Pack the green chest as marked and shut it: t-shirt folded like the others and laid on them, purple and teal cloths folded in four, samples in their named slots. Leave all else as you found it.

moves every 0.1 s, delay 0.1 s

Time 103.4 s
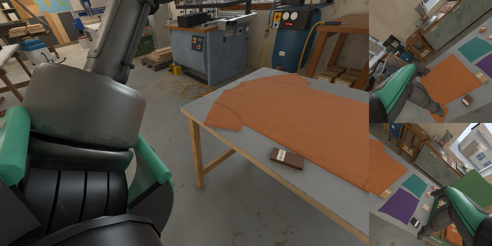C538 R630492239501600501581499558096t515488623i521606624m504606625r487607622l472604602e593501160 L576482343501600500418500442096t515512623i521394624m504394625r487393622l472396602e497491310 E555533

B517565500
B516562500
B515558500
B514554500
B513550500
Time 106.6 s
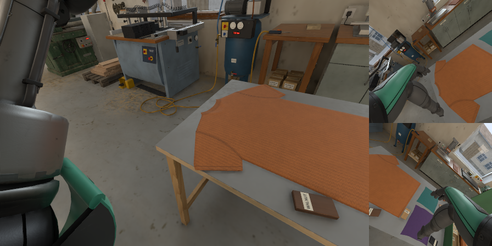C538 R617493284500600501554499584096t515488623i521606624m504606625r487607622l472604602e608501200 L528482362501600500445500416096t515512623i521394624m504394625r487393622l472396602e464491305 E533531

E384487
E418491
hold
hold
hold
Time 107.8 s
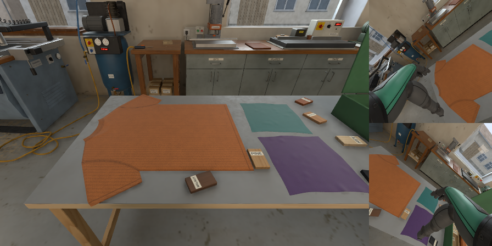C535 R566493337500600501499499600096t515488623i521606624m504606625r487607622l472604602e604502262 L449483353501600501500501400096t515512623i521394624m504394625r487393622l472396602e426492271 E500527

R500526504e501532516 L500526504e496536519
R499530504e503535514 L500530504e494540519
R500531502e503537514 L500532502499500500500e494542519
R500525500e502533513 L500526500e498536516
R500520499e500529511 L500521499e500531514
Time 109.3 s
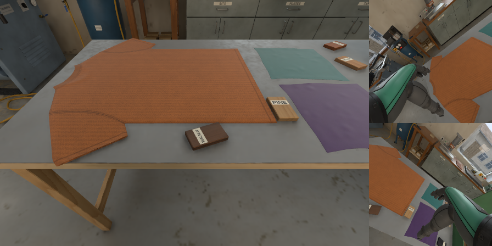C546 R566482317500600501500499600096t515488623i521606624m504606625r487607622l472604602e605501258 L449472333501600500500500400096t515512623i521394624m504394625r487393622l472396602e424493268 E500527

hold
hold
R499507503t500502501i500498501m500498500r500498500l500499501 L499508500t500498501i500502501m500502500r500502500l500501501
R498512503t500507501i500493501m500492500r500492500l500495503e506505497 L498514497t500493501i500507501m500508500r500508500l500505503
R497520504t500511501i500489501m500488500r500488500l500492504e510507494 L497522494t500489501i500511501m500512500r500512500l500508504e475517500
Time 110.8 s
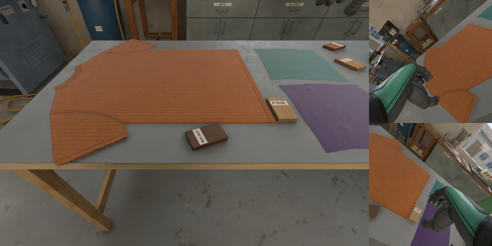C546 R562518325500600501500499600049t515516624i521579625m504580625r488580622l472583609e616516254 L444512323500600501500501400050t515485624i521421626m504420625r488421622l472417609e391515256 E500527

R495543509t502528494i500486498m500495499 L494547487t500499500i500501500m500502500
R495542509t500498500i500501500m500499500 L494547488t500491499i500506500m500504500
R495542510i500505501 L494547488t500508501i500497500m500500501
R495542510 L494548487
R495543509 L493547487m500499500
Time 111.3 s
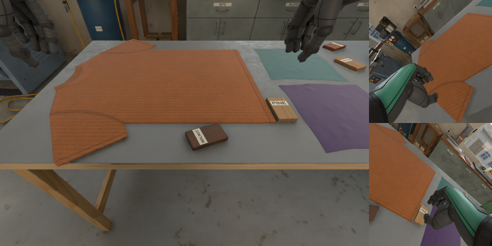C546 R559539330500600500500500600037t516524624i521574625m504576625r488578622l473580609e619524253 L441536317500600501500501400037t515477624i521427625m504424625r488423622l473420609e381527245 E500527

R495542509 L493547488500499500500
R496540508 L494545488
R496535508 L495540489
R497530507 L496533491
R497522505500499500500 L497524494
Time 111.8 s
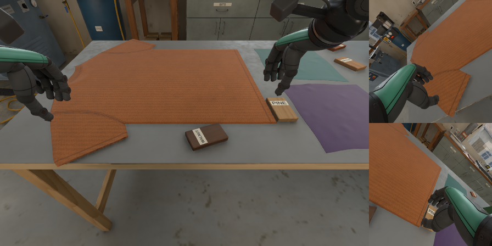C546 R557559335500600500500500600045t515517624i521577625m504576625r488578622l473580609e619530254 L438559311500600501501501400045t515483624i521423625m504423625r488423622l473420609e376533231 E500527

R498516503 L498517495
R499509501 L498509497
hold
L500500500
R500499500 L500500500499500501500
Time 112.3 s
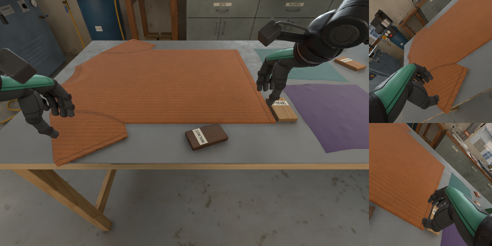C546 R556567337500600500499500600045t515517624i521577625m504576625r488578622l473580609e619533255 L437566309500600501501501400045t515483624i521423625m504423625r488423622l473420609e375534227 E500527

hold
L500499500500500500500
hold
R500500500
R500502500 L500503500
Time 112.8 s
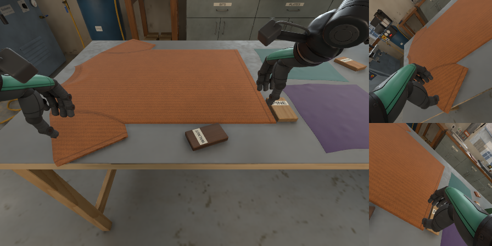C546 R556567337500600500499500600045t515517624i521577625m504576625r488578622l473580609e619533255 L437566309500600500501500400045t515483624i521423625m504423625r488423622l473420609e375534227 E500527

R500506500 L500506500
R500510499 L500511499
R500514499 L500513499
R500515499 L500515499
R500516500 L499515499
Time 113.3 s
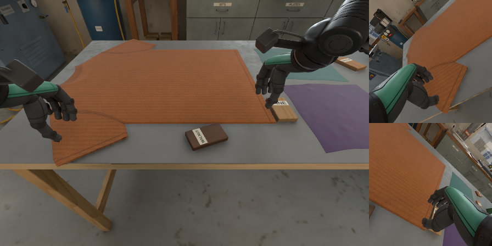C546 R556570337500600500499500600045t515517624i521577625m504576625r488578622l473580609e619534255 L437570309500600500501500400045t515483624i521423625m504423625r488423622l473420609e375535226 E500527

R500516500500501500500 L499516499
R501515499 L500516499
R501515499 L500515499
R500515499 L500514499
R500512500 L500512499
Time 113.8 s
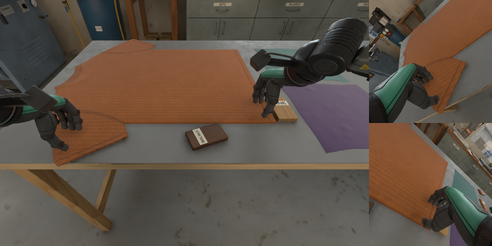C546 R556578336500600500500500600045t515517624i521577625m504576625r488578622l473580609e619536254 L437578309500600500501500400045t515483624i521423625m504423625r488423622l473420609e375536225 E500527

R500508500 L500509499
R500504500
R500502499
L500500500
R500502500500500500500
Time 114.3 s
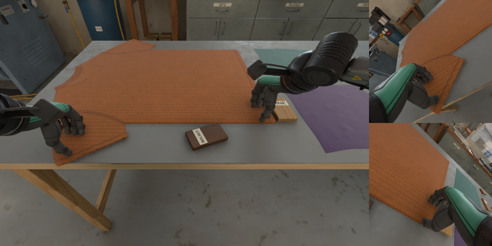C546 R556582337500600500500500600045t515517624i521577625m504576625r488578622l473580609e620537254 L437582309500600500501500400045t515483624i521423625m504423625r488423622l473420609e375536225 E500527

Rm500501501
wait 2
Rt500505500i500495500m500495500r500495500l500496500 Lt500495500i500504500m500505500r500505500l500504500
L500501500
Rt500505500i500495500m500495500r500495500l500496500 Lt500495500i500504500m500505500r500505500l500504500
Rt500504500i500495500m500495500r500495500l500496500 Lt500496500i500504500m500505500r500505500l500504500
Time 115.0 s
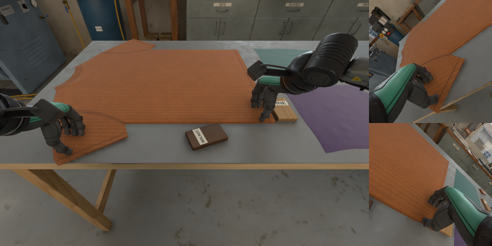C546 R556582337500600501500499600039t515520624i521574625m504573625r488574622l473577609e620537254 L436582309500600500501500400039t515480624i521426625m504426625r488426622l473423609e375536225 E500527

Rt500504500i500495500m500495500r500495500l500496500 Lt500496500i500504500m500505500r500505500l500504500
Rt500504500i500495500m500495500r500495500l500496500 Lt500496500i500504500m500505500r500505500l500504500
Rt500504500i500495500m500495500r500495500l500496500 Lt500496500i500504500m500505500r500505500l500504500
Rt500505500i500495500m500495500r500495500l500495500 Lt500496500i500504500m500505500r500505500l500505500
Rt500505500i500494500m500495500r500495500l500495500 Lt500496500i500504500m500505500r500505500l500505500
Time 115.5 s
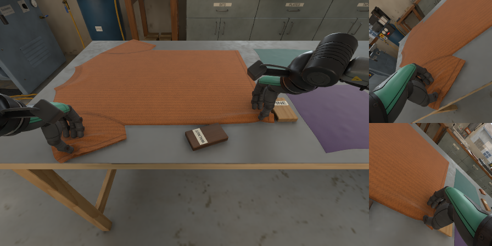C546 R556582337500600501500499600027t515525625i521568626m504567625r488567622l473571609e620537254 L436582309500600500501500400028t515475624i521431625m504432626r488434622l473429609e375536225 E500527

Rt500505500i500494500m500495500r500495500l500495500 Lt500495500i500504500m500506500r500505500l500505500
R500502499t500505500i500494500m500495500r500495500l500495500 Lt500495500i500504500m500506500r500505500l500505500
Rt499505500i500494500m500495500r500495500l500495500 Lt500495500i500504500m500506500r500505500l500505500
Rt499505500i500493500m500495500r500494500l500495500 Lt500495500i500504500m500506499r500505500l500506500
Rt500506500i500493500m500495500r500494500l500494500 Lt500495500i500504500m500506499r500505500l500506500
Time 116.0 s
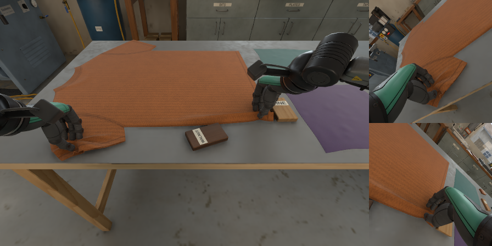C546 R556582337500600501500499600013t515532625i521560626m504560625r488559622l473563609e620537254 L436582309500600500501500400015t515469625i521437625m504440626r488441622l472437609e375536225 E500527

Rt500506500i500492499m500495500r500494500l500494500 Lt499495500i500505500m500506500r500505500l500506500
Rt500507500i500491499m500494500r500494500l500494500 Lt500495500i500505500m500505500r500505500l500506500
Rt500508499i500491498m500494500r500494500l500494500 Lt500494500i500505500m500505500r500506500l500506500
Rt500505499m500494499l500494500 Lt500494500i500506500m500506500r500506500l500506500
Rm500493499l500495500 Lt500492500i500506500m500506500l500505500
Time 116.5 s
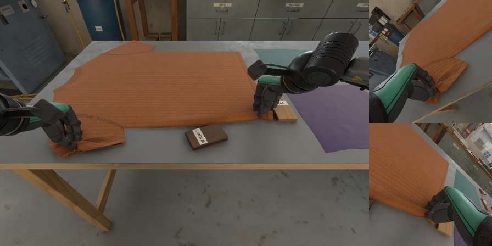C546 R556581337500600501500499600002t515536626i522553626m504553626r487550622l472554610e620537254 L436582309500600500501500400003t515463625i521443626m504447626r488449622l472446610e375536225 E500527

Rt501522492i498489496m500495497 Lt500491499i500507499
Rt504538482i497481491m501491494 Lt500495498i500508498m500502498
Rt506549471i497475486m501488492 Lt501477492i499513495m501508496
Lt504461482i498521491m501512494
Rt506548472 Lt506449471i496527486m501516492
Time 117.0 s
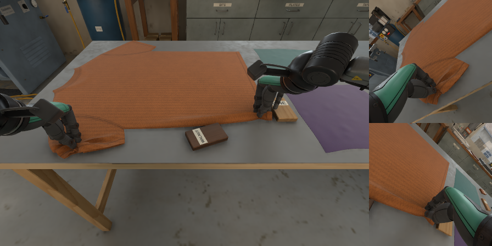C546 R556582337500600500500500600000t515537625i522551626m505551625r488547622l472549610e620537254 L436582309500600500501500400000t515462626i522448626m504450626r488454622l472451610e375536225 E500527

Ri497473486
Rm497488493 L500502501
hold
hold
Rm500487493
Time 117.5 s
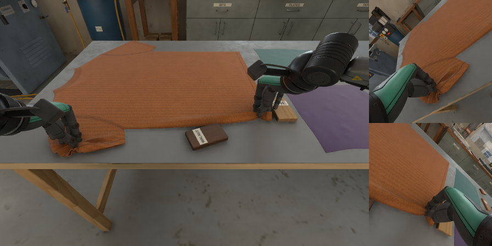C546 R556582337500600500500500600000t515539625i521553626m505551626r488547622l472549610e620537254 L436582309500600500501500400000t516459626i522446627m505452626r488454622l472451610e375536225 E500527

hold
hold
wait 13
R500500501 L500500500
R500497501 L500497500
R500493501e500494500 L500493501
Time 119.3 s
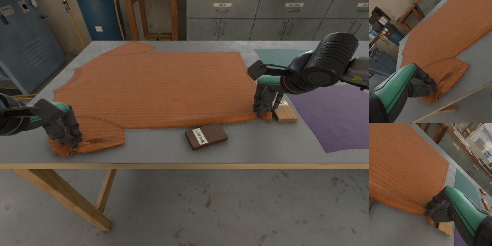C546 R556581337500600500500500600000t515539625i521553626m505551626r488547622l472549610e620537254 L436582309500600500501500400000t516459626i522446627m505452626r488454622l472451610e375536225 E500527

R500489501 L500489501
R500487500 L500486501
R500487500 L500486500
R501487501 L500487500
R500487501 L500487500
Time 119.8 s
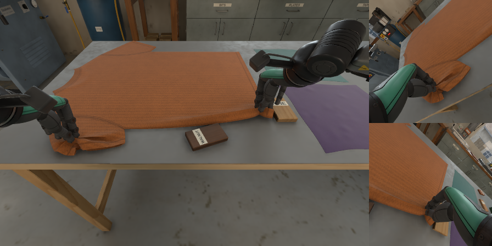C546 R556577337500600500500500600000t515541625i522553627m505551626r488547622l472549610e619535254 L436577309500600500501500400000t517458626i523446627m505454626r488454622l472451610e375536225 E500527

R500487501 L500486501
R500488500 L500487500
R500490500 L500490500
R500492500 L500493500
L500496500
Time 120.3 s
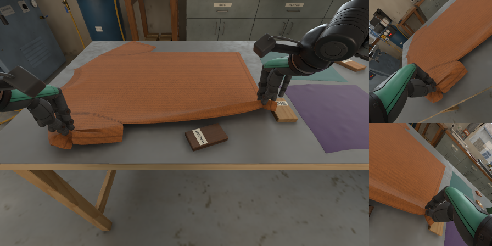C546 R556571337500600500500500600000t515541625i522553627m505551626r488547622l472549610e619534255 L436571309500600500501500400000t517458626i523446627m505454625r488454622l472451610e375535226 E500527

hold
hold
R500500500
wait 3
R500497499 L500496500
R500494497 L500492500
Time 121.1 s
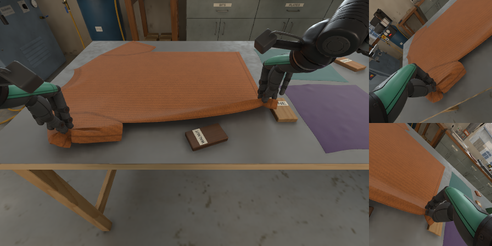C546 R556570337500600500500500600000t515541625i522553627m505551626r488547622l472549610e619533255 L436570309500600500501500400000t517458626i523446627m505454625r488454622l472451610e375535226 E500527

R500490495 L500487499
R500488494 L500485497
R500487493 L500483495
R500488491 L500483494
R501489490 L500483493
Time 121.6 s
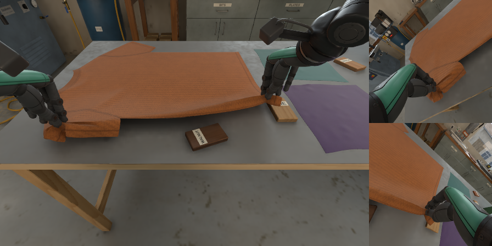C546 R556565335500600500500500600000t515541625i522553627m505551626r488547622l472549610e619532254 L436563308500600500501500400000t517458626i523446627m505454625r488454622l472451610e375534227 E500527

R500491490 L500484493
R500493489 L500485492
R500494487 L500486490
R500494486 L500487488
R500495486 L500488488
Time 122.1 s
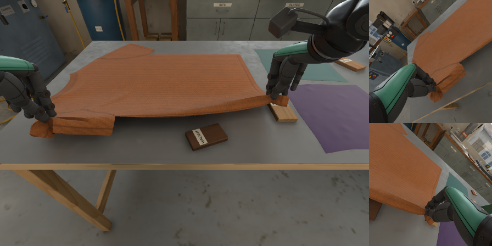C546 R556561329500600500500500600000t515541625i522553627m505551626r488547622l472549610e621531251 L436556304500600500501500400000t517458626i523446627m505454625r488454622l472451610e375533226 E500527

R500497488 L500491489
R500498492 L500493492
R500499496 L500497495
hold
hold
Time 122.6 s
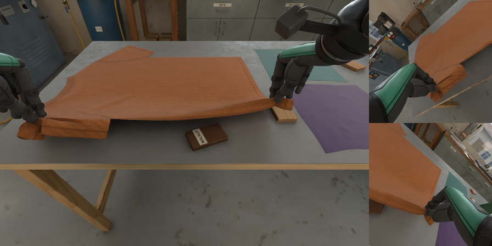C546 R556560325500600500500500600000t515541625i522553627m505551626r488547622l472549610e622531249 L436552300500600500501500400000t517458626i523446627m505454625r488454622l472451610e375532223 E500527

L500499500
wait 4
R500499498 L500500498
R500499496 L500500495
R500499494 L500499493
R500500493 L500499492
R501500492 L500499492
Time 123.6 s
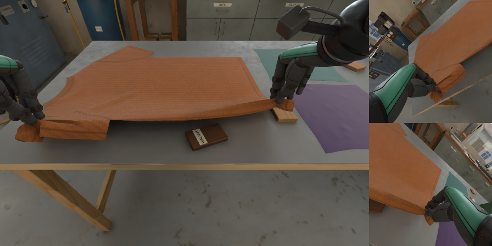C546 R556560324500600500500500600000t515541625i522553627m505551626r488547622l472549610e623531248 L436552299500600500501500400000t517458626i523446627m505454625r488454622l472451610e375532222 E500527

R501500492 L500500492
R500499491 L500499492
R500499492 L500500493
R501499494 L499500494
R501500496 L499499497
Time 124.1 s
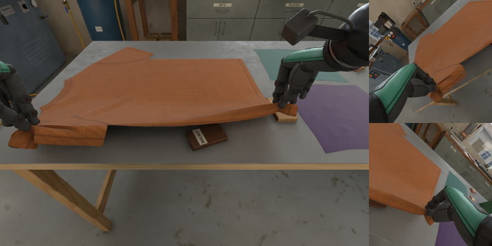C546 R556560320500600500500500600000t515541625i522553627m505551626r488547622l472549610e624531246 L436552295500600500501500400000t517458626i523446627m505454625r488454622l472451610e374532219 E500527

R500500500 L500497502
R500501503 L500496508
R500503507 L500494514
R501504509 L499492519
R501504510 L499491522
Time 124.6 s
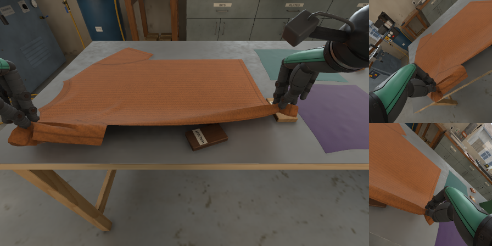C546 R556560320500600500500500600000t515541625i522553627m505551626r488547622l472549610e624531246 L436551297500600500501500400000t517458626i523446627m505454625r488454622l472451610e374532221 E500527

R501504510 L499491524
R500504510 L500492524
R499505509 L500493525
R500505508 L500495526
R500506508 L500495527
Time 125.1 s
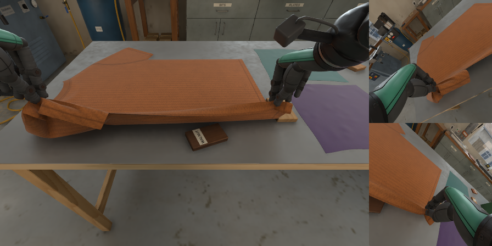C546 R556563325500600500500500600000t515541625i522553627m505551626r488547622l472549610e623532249 L436547309500600500501500400000t517458626i523446627m505454625r488454622l472451610e377532233 E500527

R500507508 L500496528
R500508508 L500496528
R500507507 L500497529e507498518
R500507507 L500498528
R500506507 L499500528
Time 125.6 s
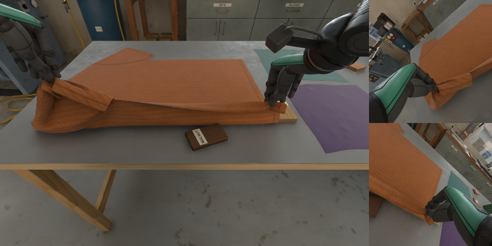C546 R556566329500600500500500600000t515541625i522553627m505551626r488547622l472549610e622533250 L436545323500600500501500400000t517458626i523446627m505454625r488454622l472451610e381532244 E500527

R500507507 L500502527
R500506507 L500505527
R500506507 L500506526
R500506506 L500508526
R500506506 L500509525
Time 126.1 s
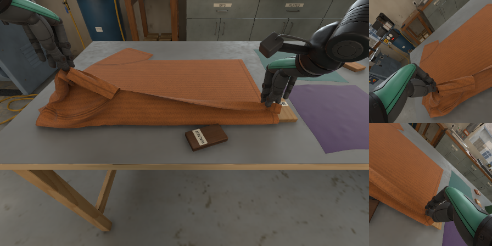C546 R556570333500600500500500600000t515541625i522553627m505551626r488547622l472549610e620534252 L436547337500600500501500400000t517458626i523446627m505454625r488454622l472451610e385533253 E500527

R500505506 L500511524
R500505505 L499512522
R500504505 L500514522
R500504505 L500517521
R500504505 L501520520e506503508
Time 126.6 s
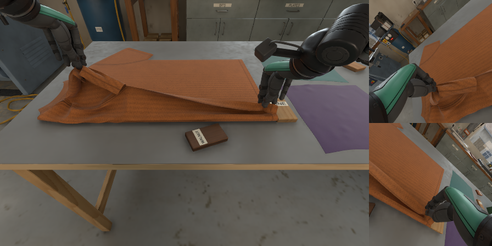C546 R556573336500600500500500600000t515541625i522553627m505551626r488547622l472549610e620535254 L436552349500600500501500400000t517458626i523446627m505454625r488454622l472451610e390535260 E500527

R500504504 L500521519
R500504503 L500520517
R500503503 L500521514
R500505503 L500521512
R500505503e499498501 L499520510
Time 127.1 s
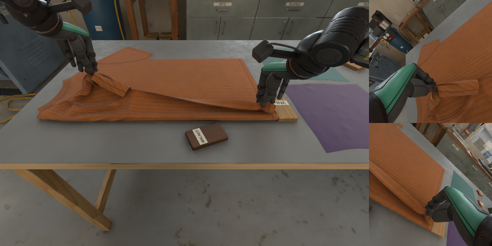C546 R556574338500600500500500600000t515541625i522553627m505551626r488547622l472549610e619536255 L436562358500600500501500400000t517458626i523446627m505454625r488454622l472451610e393537264 E500527

R500504502 L500518509
R500503501 L501516507
R500504501 L500516505
R500504501 L500514504
R499503501 L500512503
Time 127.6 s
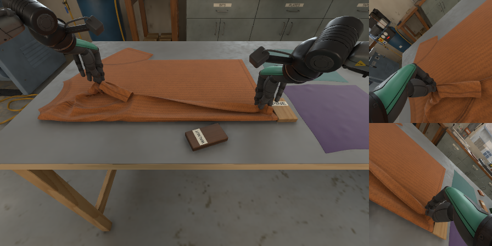C546 R556577339500600500500500600000t515541625i522553627m505551626r488547622l472549610e618536256 L436572363500600500501500400000t517458626i523446627m505454625r488454622l472451610e395540265 E500527

R499502500 L500510502
R500502500 L500507502
L500506501
hold
R500500500
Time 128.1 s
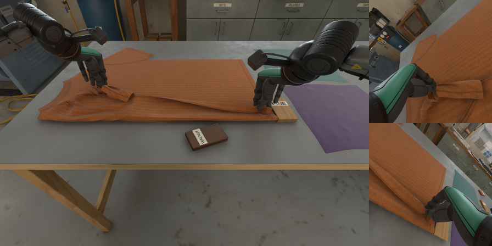C546 R556579340500600500500500600000t515541625i522553627m505551626r488547622l472549610e618537256 L436577364500600500501500400000t517458626i523446627m505454625r488454622l472451610e396542266 E500527

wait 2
R500500501t506539477i497475488m499490494r500502500l499502500 L500500501t504458476i496525488m500508494r500497500l500498500
R500500503t503517491i499495497m499503497r500508500l497510501 L500500503t501482491i498505497m499493499r499489501l498489501
R500500504t501488499i499513499m499516499r499519501l499519501 L500500504t498513499i499487500m498480501r499479501l499477501
R500500504t501477500i499520499m501520500r500521500l501523500 L500499504t498523499i499482499m499478501r499477500l500476500
R500500504t501473501i499520498m501520500 L500499504t497529499i499480498m499481499r501483499l502484499
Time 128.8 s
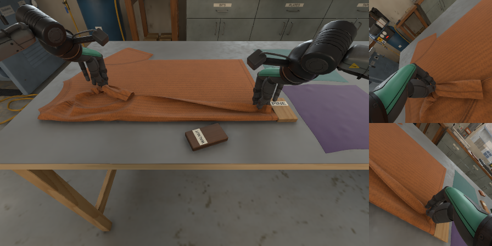C546 R556579341500600500500500600000t514542623i521556626m504557624r487556622l470559611e618537256 L436577365500600500501500400000t517456624i522442627m505447625r487443623l470441611e396542266 E500527

R500499504t500484501i500512500m500510501r501510499l502509499 L500499504t499517500i499489499m500487499r501490499l502493499
R500499503t500495500i500504500m500503500r500506500l501504499 L500500504t500506500i500497499m499494500l501497499
R500499503t500501500r500504500 L500499503t500500501m500497501
R500499504 L500499503
R500499504i500499500 L500499503t500499500
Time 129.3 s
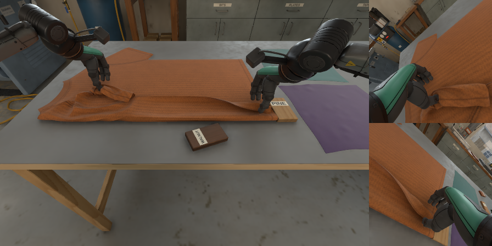C546 R556579343500600500500500600042t515518624i521575625m504575625r488574622l473576609e617537257 L436577367500600500501500400041t515482624i521425625m504426625r488425622l472424609e397542268 E500527

R500500504 L500500504
R500500504 L500500504
R500500504 L500500504
R500499503 L500499503
L500499502
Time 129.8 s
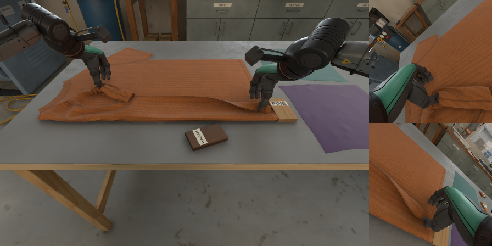C546 R556579345500600500500500600040t515519624i521574625m504574625r488575622l473576609e616537259 L436577369500600500501500400040t515481624i521425625m504425625r488425622l472423609e399542269 E500527

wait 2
R500500500
hold
R500498501 L500498501
R500493503 L500494503
R500486506 L500488506
